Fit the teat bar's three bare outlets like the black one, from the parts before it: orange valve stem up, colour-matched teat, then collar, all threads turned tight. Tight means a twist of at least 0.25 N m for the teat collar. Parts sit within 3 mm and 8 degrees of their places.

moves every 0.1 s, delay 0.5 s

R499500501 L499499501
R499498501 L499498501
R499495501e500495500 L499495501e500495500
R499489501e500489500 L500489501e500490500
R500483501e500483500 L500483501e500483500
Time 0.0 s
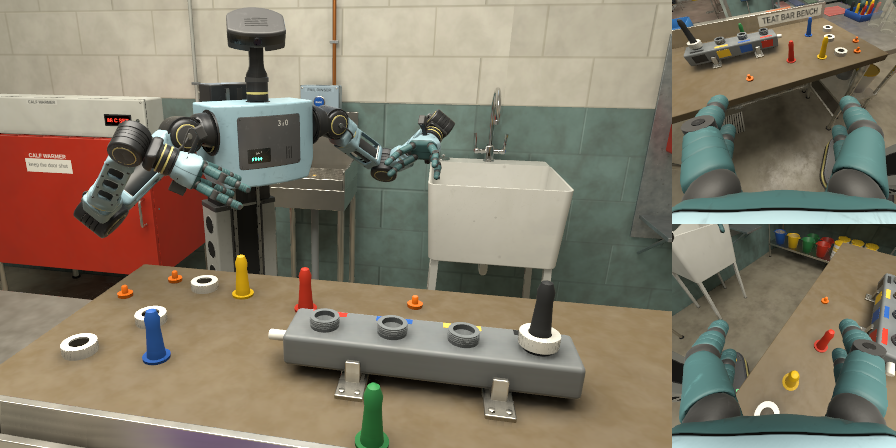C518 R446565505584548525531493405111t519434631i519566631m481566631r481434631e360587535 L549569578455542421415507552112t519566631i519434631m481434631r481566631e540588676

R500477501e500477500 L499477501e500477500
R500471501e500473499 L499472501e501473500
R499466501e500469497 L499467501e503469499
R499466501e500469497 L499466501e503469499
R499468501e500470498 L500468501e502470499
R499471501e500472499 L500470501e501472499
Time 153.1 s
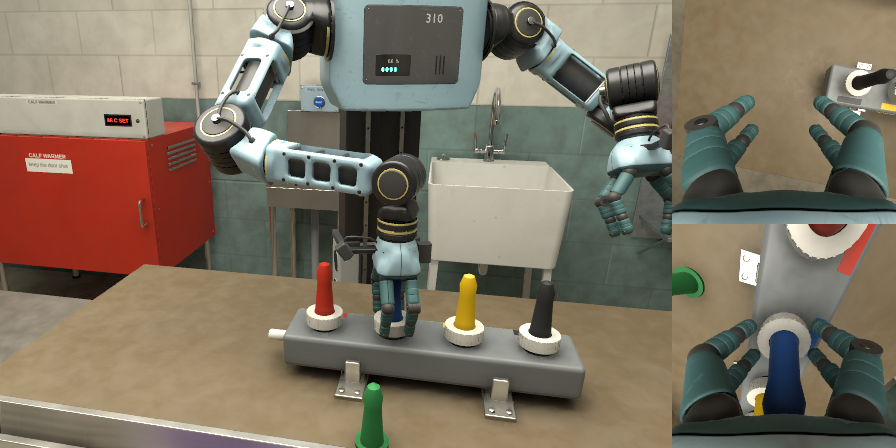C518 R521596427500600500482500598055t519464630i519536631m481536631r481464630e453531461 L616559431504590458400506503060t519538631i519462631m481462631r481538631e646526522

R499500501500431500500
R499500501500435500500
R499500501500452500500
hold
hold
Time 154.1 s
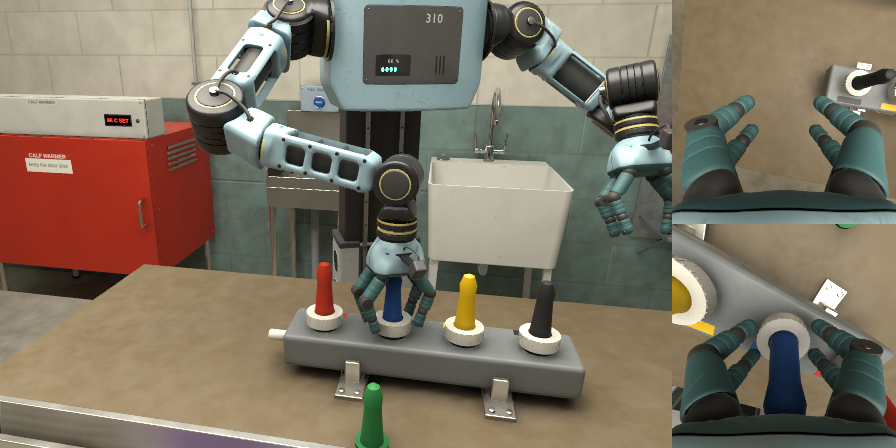C518 R521596427500600500405500468055t519464630i519536631m481536631r481464630e452522454 L616559431504590458400506503060t519538631i519462631m481462631r481538631e646526522

R500500501501521500500i500495500m500495500r500505500
R500500500500541500500t500504500i500495500m500501500r500499500
R499500500500558500500t500500501i500495500
R499500501500565500500i500498500m500499500r500500501
R499500501500568500500t500508498i500487497m500485497r500515497
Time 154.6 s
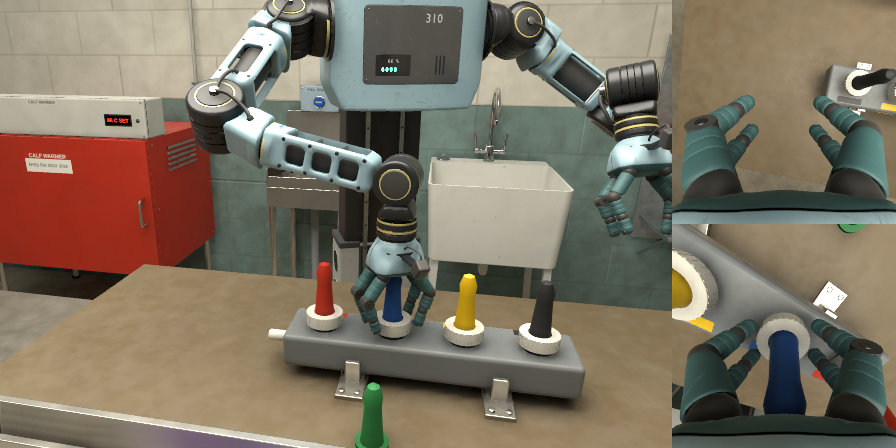C518 R521596427500600500406500466055t519464630i519536631m481536631r481464630e452522454 L616559431504590458400506503060t519538631i519462631m481462631r481538631e646526522

R500500502500568500500t500518495i500474492m500472492r500529492
R500500501499569500500t500524492i500465485m500464485r500537485
R500500501499569500500t500521493i500467486m500465486
R500500501499569500500t500518495i500470488m500467488r500533488e504516512
R500499501500569500500t500516496i500472490m500469489r500531489
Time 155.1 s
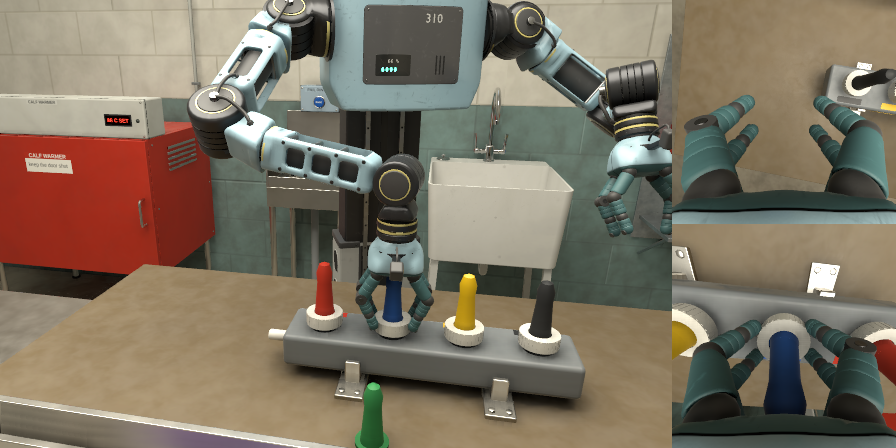C518 R521596427500600500402500518044t518469631i519529631m481531631r481468631e452524456 L616559431504590458400506503060t519538631i519462631m481462631r481538631e646526522

R501499501500569500500t499515496i500473490m500471490r500529490
R501499501500569500500t499514496i500475491m500472490r500528490
R501499501499569500500t499513496m500473491r500527491
R501499500499567500500t499513497i500476492m500474492r500526492
R501499500500560500500
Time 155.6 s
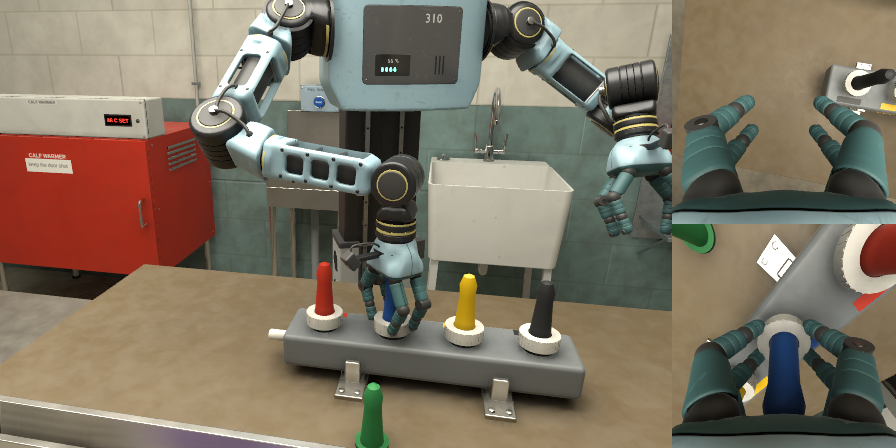C518 R521596427500600500457500590037t519473630i519527631m481529631r481471631e453529460 L616559431504590458400506503060t519538631i519462631m481462631r481538631e646526522

R500499500500551500500
R500499499500544500500i500477492
R500499499500541501500t499513497
R500499499500540500500
R500499499499538500500m500475492r500525492
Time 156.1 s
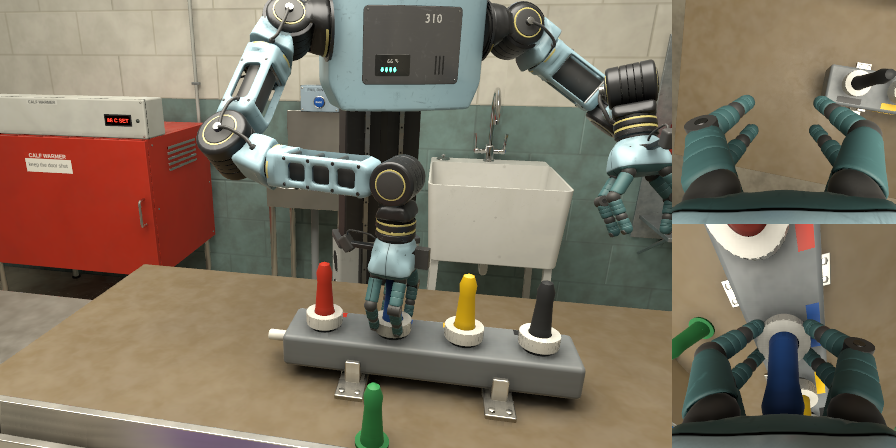C518 R521596427500600500548500588037t519473630i519527631m481529631r481471631e455535465 L616559431504590458400506503060t519538631i519462631m481462631r481538631e646526522

R500499499499528500500
hold
hold
hold
hold
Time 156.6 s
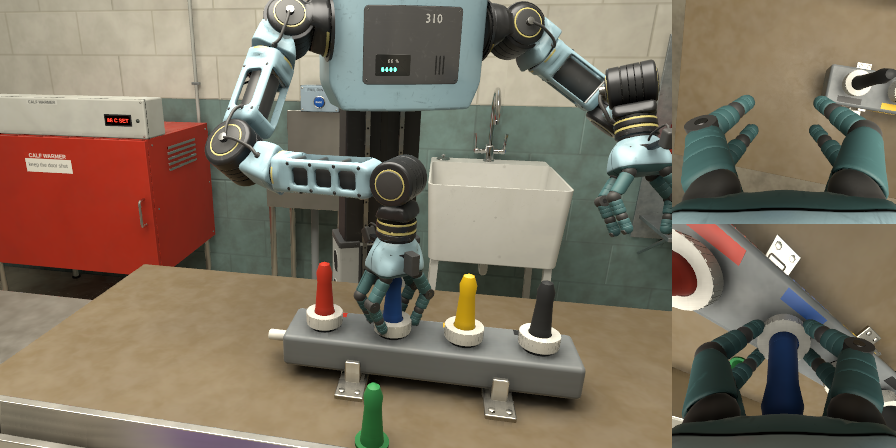C518 R521596428500600501591500541038t519473630i519527631m481529631r481471631e457539469 L616559431504590457400506503060t519538631i519462631m481462631r481538631e646526522

R499499499500502500500
Rt500507499i500488497m500486497r500513497
R499498499t500499500i500499500m500501500r500501500
Rt500498500i500502500m500502500r500498500
R499497499t500496500i500504500m500504500r500496500
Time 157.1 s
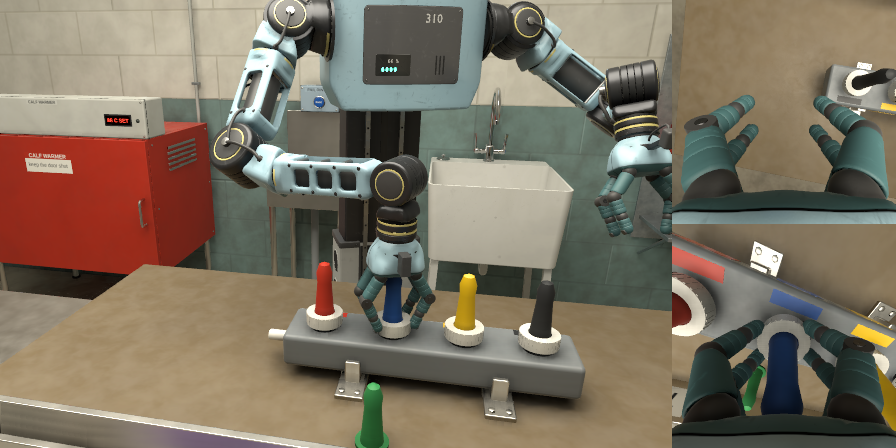C518 R521596428500600500598500519038t518473630i519527630m481529631r481471631e458541470 L616559431504590457400506503060t519538631i519462631m481462631r481538631e646526522

R500490499500499500500t500490500i500511500m500509500r500490500
R500479499500495500500t500479500i500521500m500519500r500481500
R500463500500489500500t500484500m500514500r500485500
R499447501500484500500t500492500i500510500r500491500e490479479
R496436502499480500500e484469471
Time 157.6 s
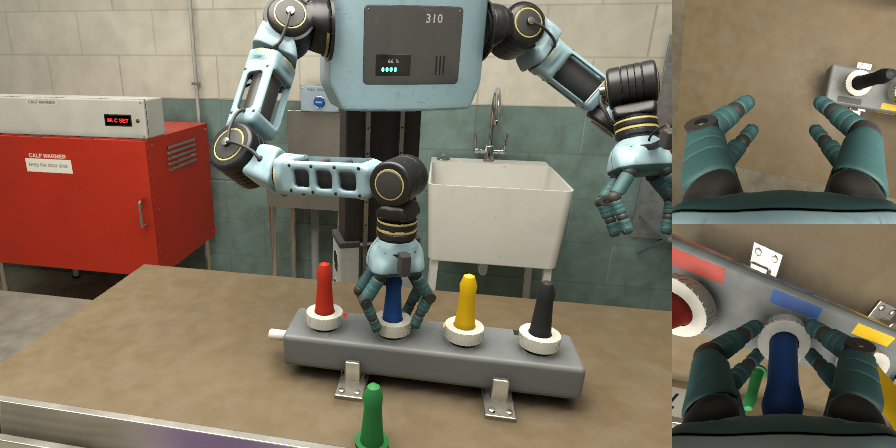C518 R521596428500600501598500518043t519470631i519529631m481532631r481469631e458541470 L616559431504590457400506503060t519538631i519462631m481462631r481538631e646526522

R491435503498477501500e479462469
R479442506496474503500e469455474
R463452510495470505500e457454486
R446466514494466507500e445457503
R432480516494463508500
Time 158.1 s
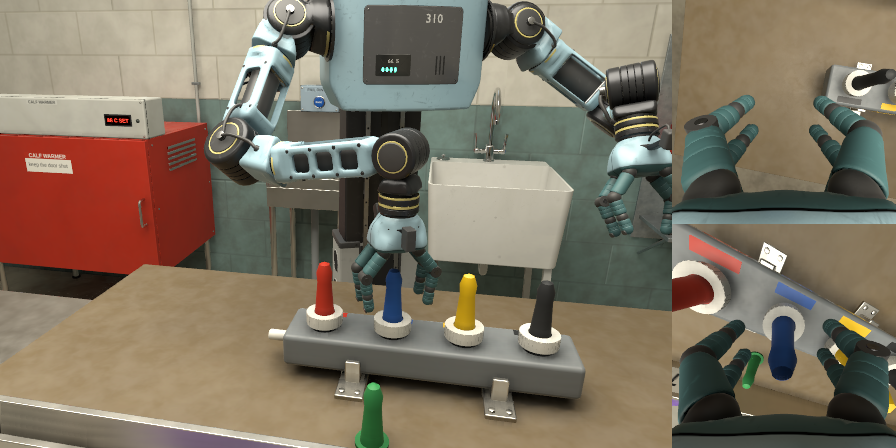C518 R522584427500600500596500529080t519452631i519548631m481548631r481452631e457538467 L616559431504590458400506503060t519538631i519462631m481462631r481538631e646526522

R423493516493462510500
R420503515494461511500
R420510513494461512500
R421515511495462513500
R422519510495463514500
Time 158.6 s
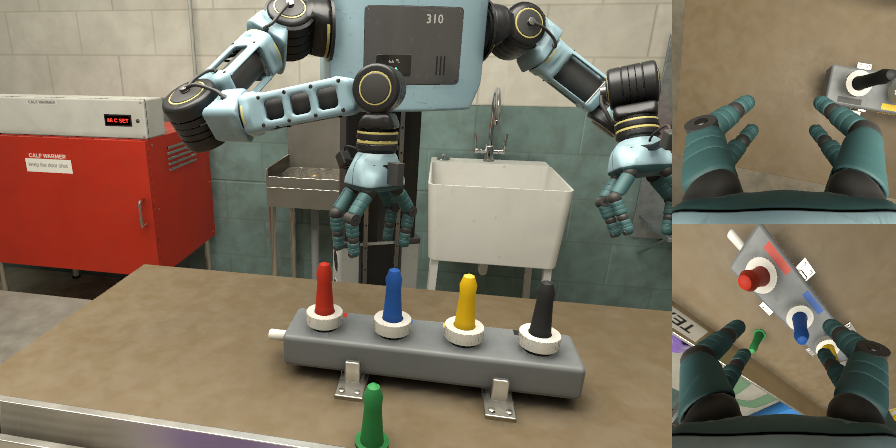C518 R510564429497600492578508563080t519452631i519548631m481548631r481452631e443522459 L616559431504590458400506503060t519538631i519462631m481462631r481538631e647526522

R422521511496464514500
R422523514496465515500
R422523518497466515500
R425521523497469515500
R428518527498473514500
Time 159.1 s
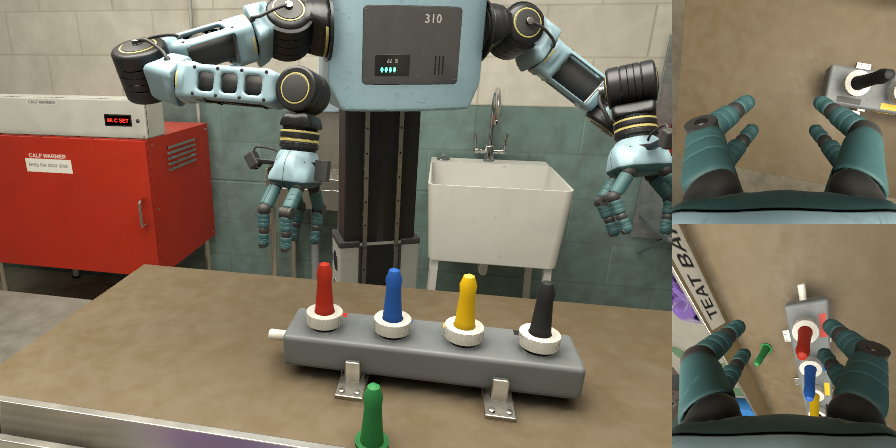C518 R478566433490597479533523591080t519452631i519548631m481548631r481452631e417505476 L616559431504590458400506503060t519538631i519462631m481462631r481538631e646526522

R437514528498478511500
R450511526499484508500
R466507519499490505500
R481503511500495503500
hold
